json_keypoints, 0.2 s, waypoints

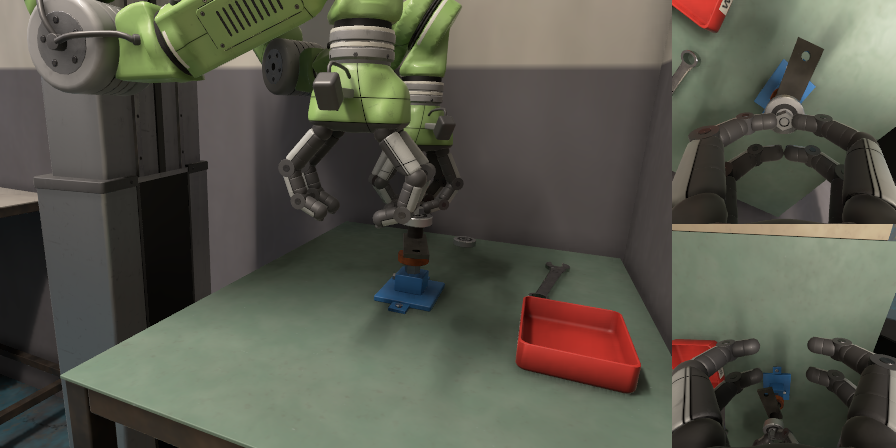R 288 -205 150, 0 0 -100, -99 11 0, 47, tips 18 -31 131, 18 31 130, -18 32 131, -18 -32 131. L 329 6 118, 0 0 -100, -90 -44 0, 13, tips 19 14 131, 18 -14 131, -18 -8 128, -18 8 128. Base. Camera 373 -646 260, -22 94 -25, 97 24 3
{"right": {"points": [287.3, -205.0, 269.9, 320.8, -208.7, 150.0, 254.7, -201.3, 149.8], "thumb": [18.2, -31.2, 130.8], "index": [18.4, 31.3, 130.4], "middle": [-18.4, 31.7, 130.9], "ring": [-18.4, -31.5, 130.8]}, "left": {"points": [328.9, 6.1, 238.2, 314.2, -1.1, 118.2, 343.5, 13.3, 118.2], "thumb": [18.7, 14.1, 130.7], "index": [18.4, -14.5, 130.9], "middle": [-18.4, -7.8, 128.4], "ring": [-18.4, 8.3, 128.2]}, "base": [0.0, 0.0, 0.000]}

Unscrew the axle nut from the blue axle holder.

{"right": {"points": [287.3, -205.0, 270.0, 320.9, -208.8, 150.1, 254.8, -201.3, 149.8], "thumb": [18.2, -31.9, 131.1], "index": [18.4, 31.2, 130.6], "middle": [-18.4, 31.7, 131.0], "ring": [-18.4, -31.6, 130.9]}, "left": {"points": [323.4, 1.1, 237.9, 317.1, -6.7, 117.9, 329.6, 8.9, 117.9], "thumb": [18.7, 11.1, 128.7], "index": [18.4, -7.7, 128.0], "middle": [-18.4, -9.8, 128.4], "ring": [-18.4, 9.3, 128.2]}, "base": [0.1, 0.0, 0.000]}
